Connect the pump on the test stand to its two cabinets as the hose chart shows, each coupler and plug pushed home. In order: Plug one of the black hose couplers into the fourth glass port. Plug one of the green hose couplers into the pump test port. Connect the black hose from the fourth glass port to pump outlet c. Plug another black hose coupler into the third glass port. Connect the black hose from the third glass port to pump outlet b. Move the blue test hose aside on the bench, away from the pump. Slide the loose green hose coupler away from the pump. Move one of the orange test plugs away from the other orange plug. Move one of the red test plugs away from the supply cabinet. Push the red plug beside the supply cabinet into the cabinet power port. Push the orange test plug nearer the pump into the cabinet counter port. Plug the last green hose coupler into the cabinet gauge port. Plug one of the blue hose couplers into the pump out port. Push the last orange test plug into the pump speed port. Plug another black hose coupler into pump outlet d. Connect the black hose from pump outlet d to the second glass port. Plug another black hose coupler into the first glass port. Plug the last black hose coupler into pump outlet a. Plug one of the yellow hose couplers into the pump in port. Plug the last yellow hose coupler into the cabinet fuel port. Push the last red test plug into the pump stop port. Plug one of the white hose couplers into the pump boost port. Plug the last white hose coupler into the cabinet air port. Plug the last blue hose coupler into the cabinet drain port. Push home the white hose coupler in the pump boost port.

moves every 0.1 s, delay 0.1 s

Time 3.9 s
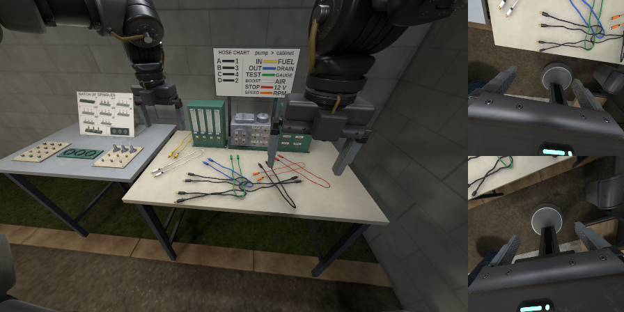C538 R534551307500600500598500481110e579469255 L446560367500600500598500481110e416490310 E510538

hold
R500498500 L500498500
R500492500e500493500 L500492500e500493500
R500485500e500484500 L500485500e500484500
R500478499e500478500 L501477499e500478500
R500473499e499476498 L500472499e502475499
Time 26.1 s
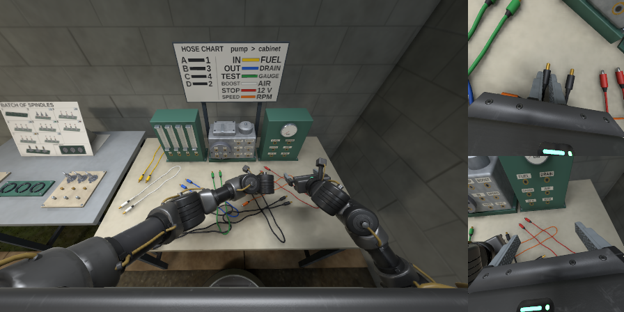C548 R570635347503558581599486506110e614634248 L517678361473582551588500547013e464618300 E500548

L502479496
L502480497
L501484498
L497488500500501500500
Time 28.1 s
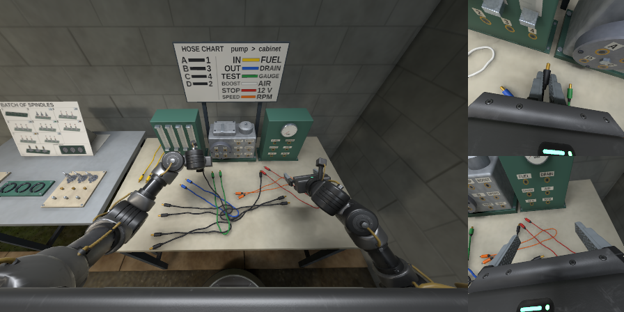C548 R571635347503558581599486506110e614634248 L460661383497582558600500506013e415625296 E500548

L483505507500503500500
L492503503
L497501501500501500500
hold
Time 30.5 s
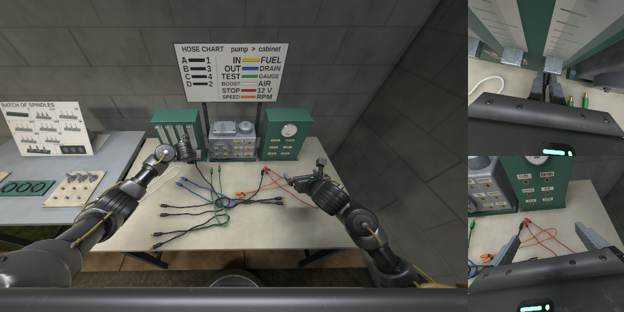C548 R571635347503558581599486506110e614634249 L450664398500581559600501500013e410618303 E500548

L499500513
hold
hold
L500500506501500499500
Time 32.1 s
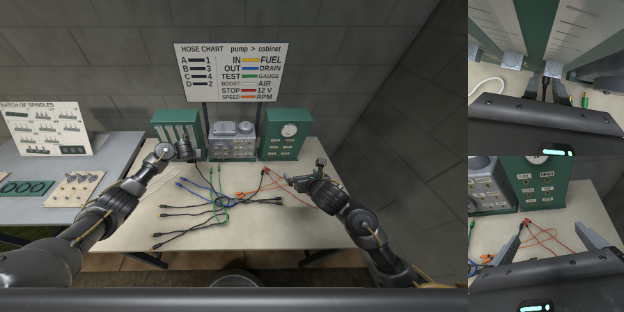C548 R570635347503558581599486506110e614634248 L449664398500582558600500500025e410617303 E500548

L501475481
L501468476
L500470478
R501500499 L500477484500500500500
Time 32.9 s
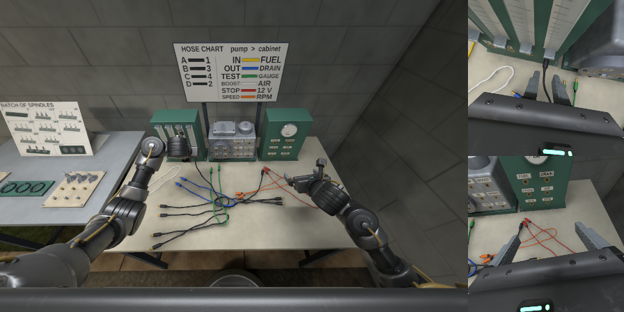C548 R570635347503558581599486506110e614634248 L450649387500581558600500500025e416623299 E500548

hold
L505503500
L512507500500500500503
L523513499500499500500
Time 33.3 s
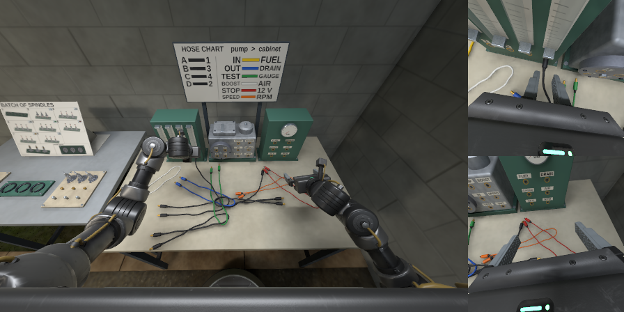C548 R571635347503558581599486506110e614634248 L451650387500582558600500500025e416623299 E500548

L533518499500498500505e502497503
Re502498501 L542524499500498500500
L546527499500498500500
L546527498
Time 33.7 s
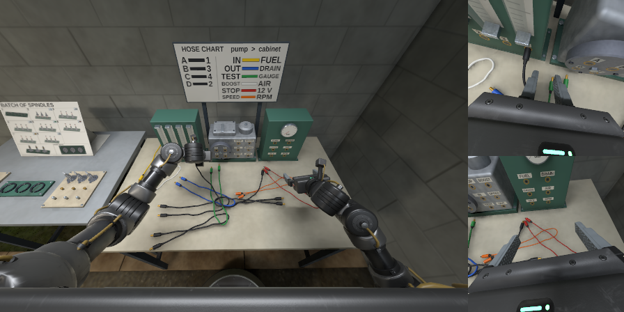C548 R571635347503558581599486506110e611636247 L465658387498582557600500503030e418622301 E500548

L542523499500499500500
L530516499500499499500
L520510499500499499503
L510505499
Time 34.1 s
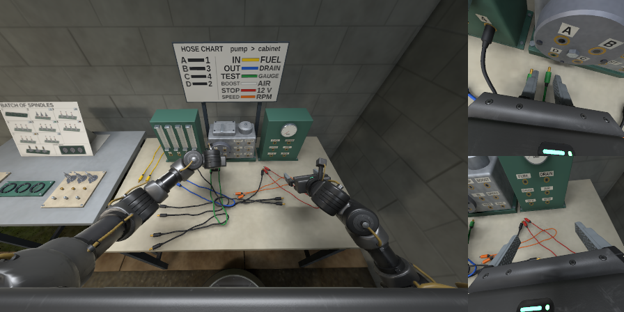C548 R570635347503558581599486506110e614634248 L479666386497582557600500504030e424620304 E500548

hold
hold
hold
hold
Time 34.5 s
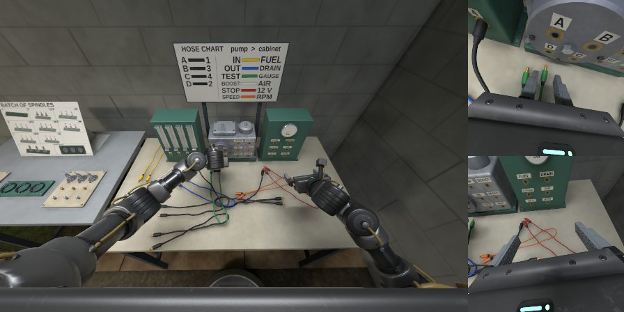C548 R570635347503558581599486506110e614634248 L481667386497582557600500505030e426620304 E500548

hold
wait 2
L500505501
L500510502
L499516504
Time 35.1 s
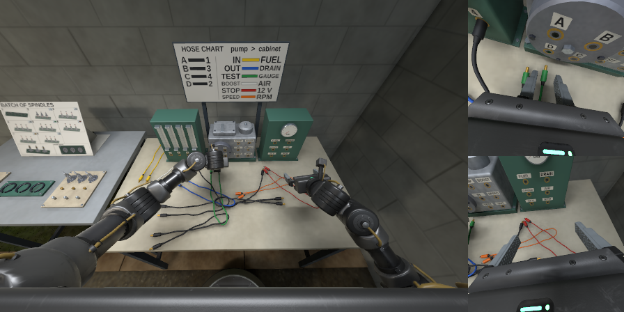C548 R571635347503558581599486506110e614634248 L481668386498582557600500505033e426620304 E500548

L499519505
L499520504e500495504
Re499500500 L500517502
L499511500
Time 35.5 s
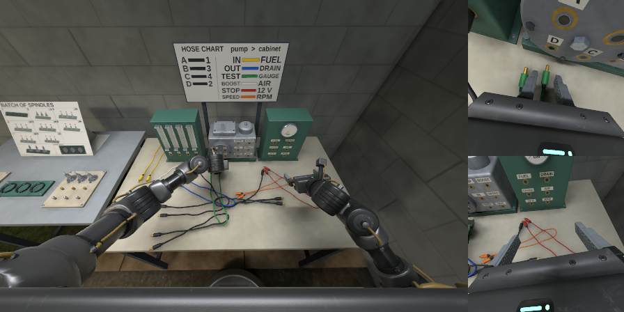C548 R570635347503558581599486506110e612635248 L481675388497582557600500505033e427619305 E500548

L500507499
hold
hold
L500501500
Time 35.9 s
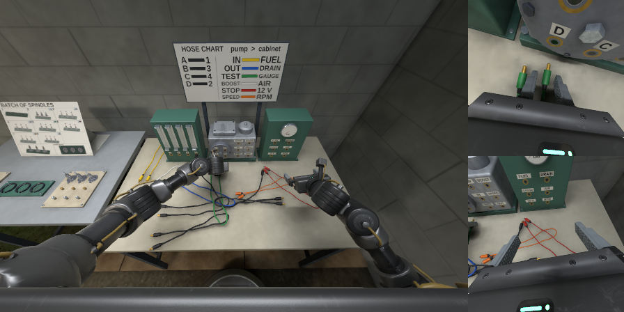C548 R570635347503558581599486506110e614634248 L481678388497582557600500505033e427618306 E500548

L500501500500500500467
hold
hold
hold
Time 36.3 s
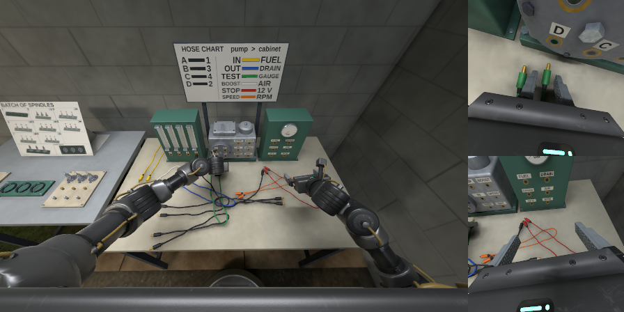C548 R571635347503558581599486506110e614634249 L481678388497582557600500505030e427618306 E500548

hold
hold
hold
hold
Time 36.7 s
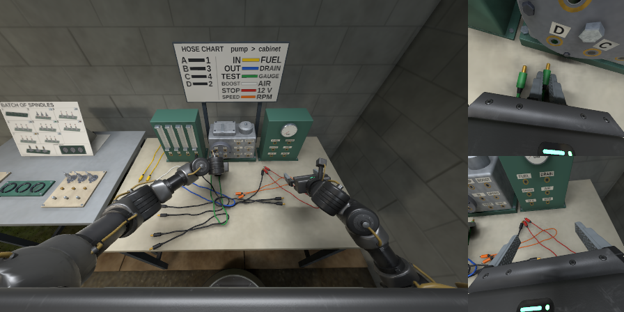C548 R571635347503558581599486506110e614634249 L481678388497582557600500505013e427618306 E500548

L500496499
L500490498
L500482497
L500478496
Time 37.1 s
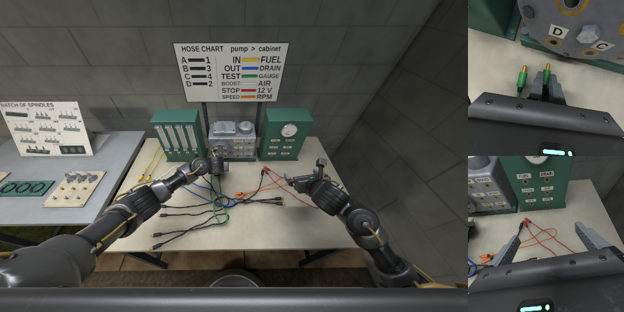C548 R570635347503558581599486506110e614634248 L481677387498582557600500505013e426619305 E500548

L500480496
L500485497
L502488496
L506488494500501500500
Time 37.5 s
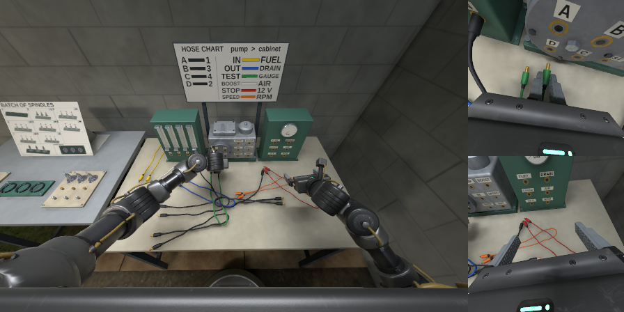C548 R571635347503558581599486506110e614634248 L481669386498582557600500505013e426620304 E500548

L513485491
L520482489500501500500
L531483490500501500500
L539487493500501501500
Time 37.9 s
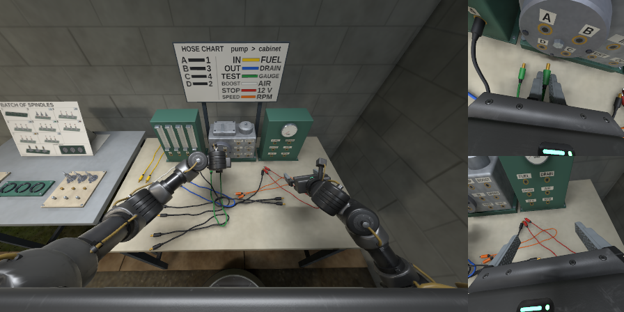C548 R571635347503558581599486506110e614634248 L486663383499582557600499503013e429621303 E500548

L544496499500502501500
L543505505e530483515
Re500499500 L536513509e527481515
R499500500 L527516511500501499500
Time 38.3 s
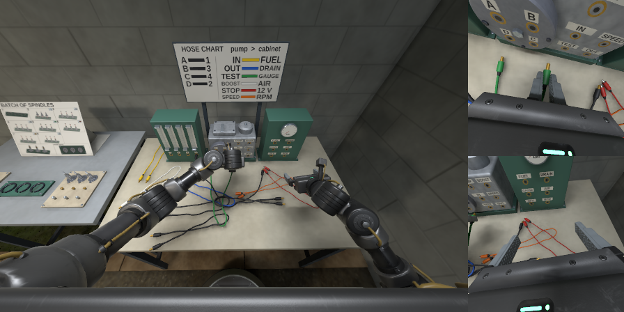C548 R570635347503558581599486506110e612635248 L502661382499582557600501501013e441618307 E500548

L517515510
L510510508
L504505505
L501502502
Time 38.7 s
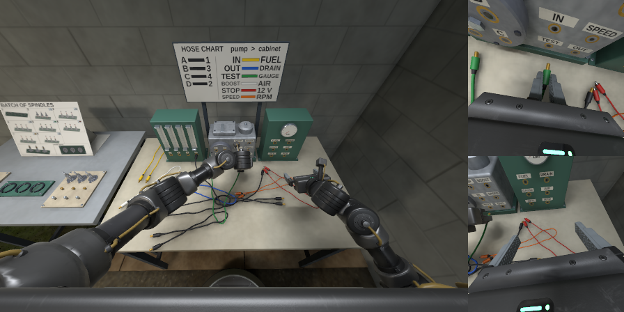C548 R570635347503558581599486506110e614634249 L510667386499582557600500501013e449612310 E500548

hold
hold
hold
L499500503
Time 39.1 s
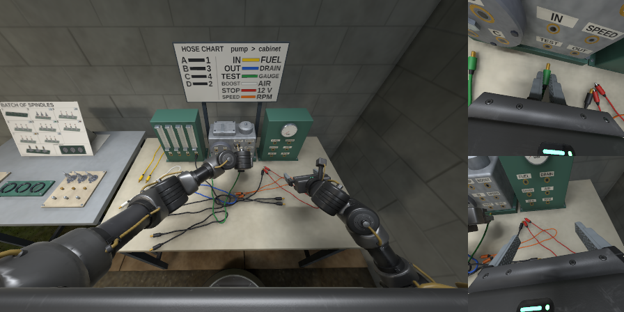C548 R570635347503558581599486506110e614634249 L510668386500582557600500500013e449612310 E500548

L498500506
L496499510
L495499513499500500500
L495499514
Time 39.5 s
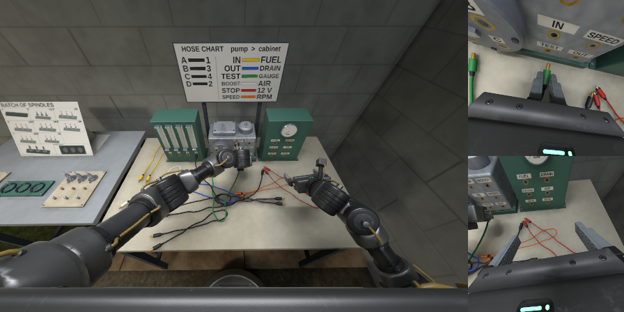C548 R570635347503558581599486506110e614634249 L509668389500582557600500500013e450611311 E500548

L497499513
L498500511
L500499510
L500499508
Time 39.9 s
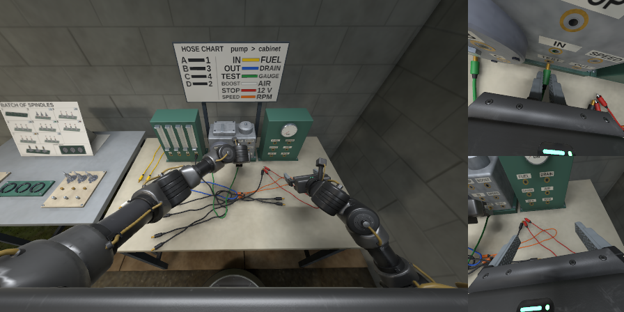C548 R570635347503558581599486506110e614634249 L508668394500582557600500500013e452608313 E500548

L500500505
L500500503
hold
hold
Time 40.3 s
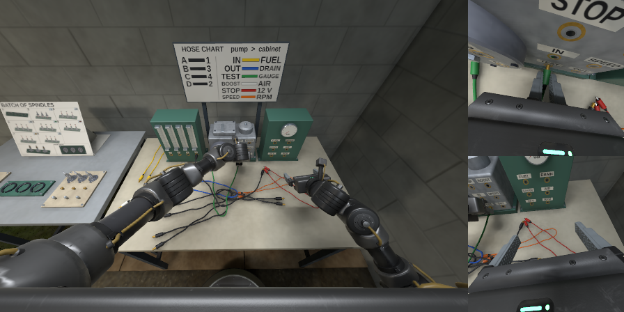C548 R571635347503558581599486506110e614634249 L508667396500582557600500500013e454606314 E500548

L500500505501500500500
L500500508502500500500
L500500513503500500500
L500500515503500500500
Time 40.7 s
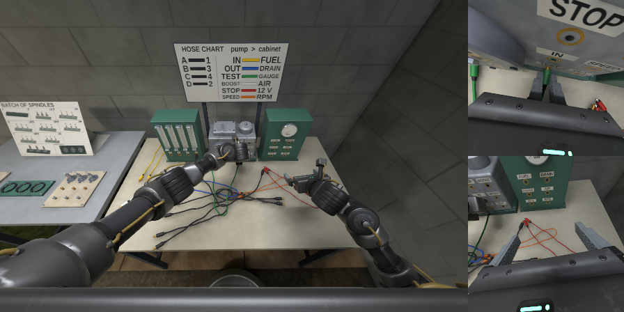C548 R571635347503558581599486506110e614634249 L508668397499582557600501500013e455606315 E500548

L500500515503500499500
L500500512
L500500505501500499500
L500500501499500499500
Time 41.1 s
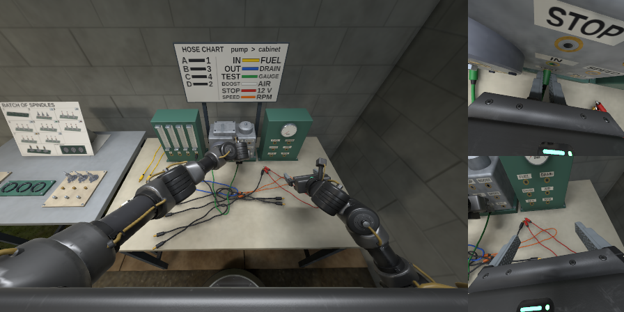C548 R571634347503558581599486506110e614634250 L508668400499582558600501500013e456604316 E500548

L500500497
L500500495
hold
hold
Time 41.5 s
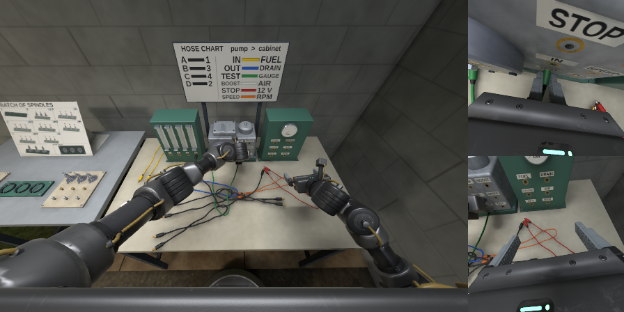C548 R570635346503559581599486506110e614634248 L508667398500582558600500500013e454605314 E500548

hold
hold
L500500497498500501512
L500499498
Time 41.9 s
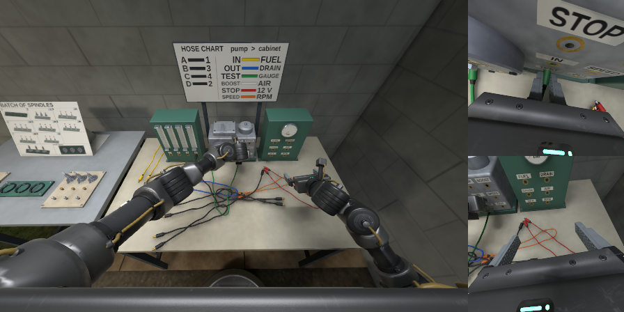C548 R570635347503558581599486506110e614634248 L508668398500582558600500500013e454605314 E500548

L501493494499500500500
L501484488
L500475481
L499469477e485511495
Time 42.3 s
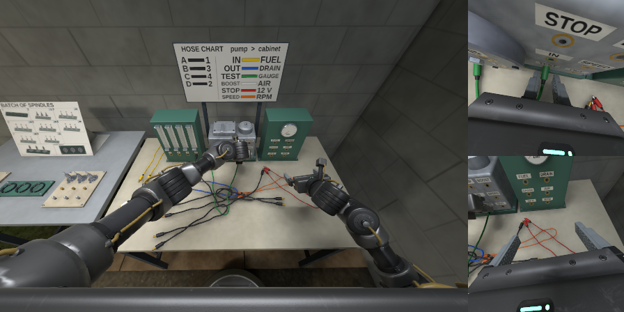C548 R570635347503558581599486506110e614634249 L508663395500582557600500500025e453606314 E500548

Re501499499 L499471478
L499477484
L500488491
hold
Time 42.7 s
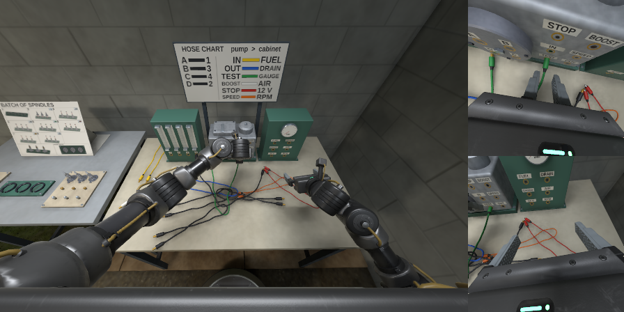C548 R571635347503558581599486506110e614634249 L508653387500582557600500500025e448611312 E500548

hold
hold
hold
hold
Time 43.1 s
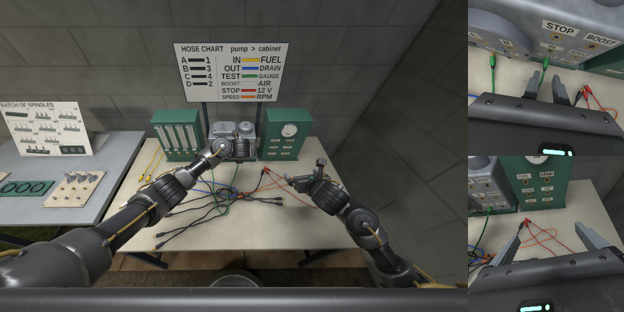C548 R571635347503558581599486506110e614634248 L508653387500582557600500500025e449611311 E500548

L495500497
L488499493500499501500
L476499487501499501500
L467498482501498501500
L456498476501498501500
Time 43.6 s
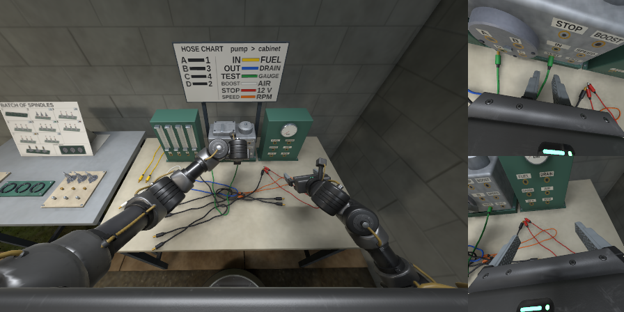C548 R570635347503558581599486506110e614634248 L504652384499582557600500501025e445615309 E500548

L451497473501497501503
L449498471502497502500
L449498471502497502500
L448498471501497502500
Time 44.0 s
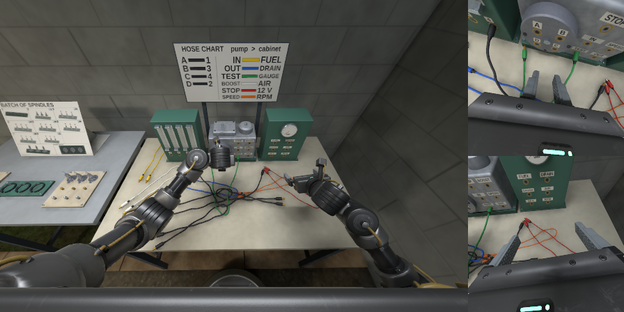C548 R570635347503558581599486506110e614634248 L486651374497581558600501504028e435628296 E500548

L448498471501497502500
L448498470501497502500e496523455
Re499500500 L448497470501497502503e499520456
Re510494503 L449497470501497502500e502518456
